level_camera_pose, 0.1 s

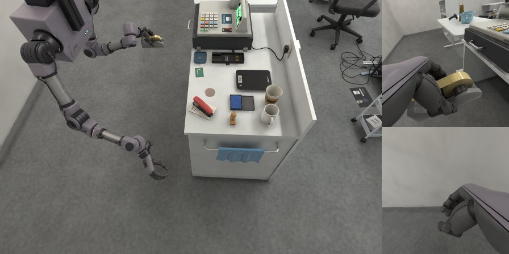R -187 1196 448, 78 62 -11, -12 -3 -99, 20, tips 15 29 124, 22 65 126, 5 64 126, -12 65 122, -32 66 110. L -301 1027 1316, 44 90 0, -1 0 -100, 51, tips 15 -10 124, 23 -76 125, 5 -77 125, -13 -77 121, -34 -77 108. Base. Camera 1888, -4 85 52, 100 4 0
R453799362578562489488497401020t500500500i500500500m500500500r500500500l500500500 L425757579544590500499500400051t500500500i500500500m500500500r500500500l500500500 B500500500

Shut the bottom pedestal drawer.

R453797362578562489488497401021l500501500 L425754579544590500500500400037t504453486i499525493m500515495r500505499l490505500
